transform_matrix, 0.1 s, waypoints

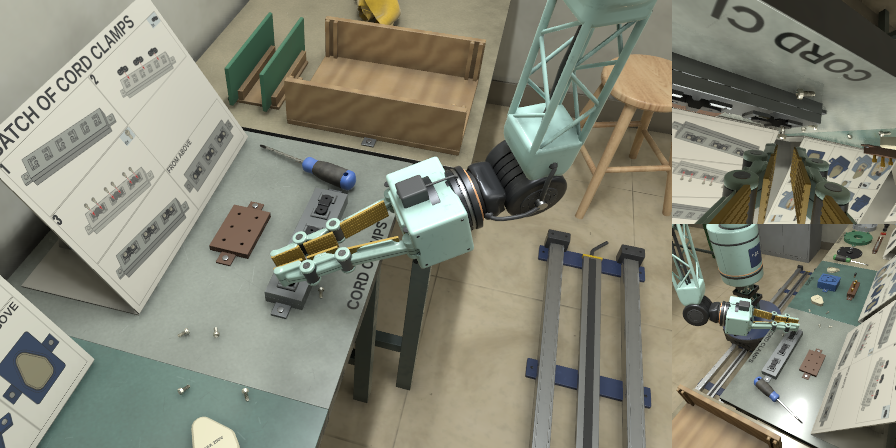R 619 -497 68, 83 48 -29, -50 87 0, 18. Camera 394 28 726, 21 -67 -71, -96 -29 0
matrix: -0.251 -0.499 0.829 0.619 -0.149 0.866 0.477 -0.497 -0.956 -0.004 -0.292 0.068; gripper: 0.018

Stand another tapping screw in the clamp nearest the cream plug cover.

matrix: -0.329 -0.509 0.795 0.624 -0.208 0.861 0.465 -0.489 -0.921 -0.013 -0.389 0.070
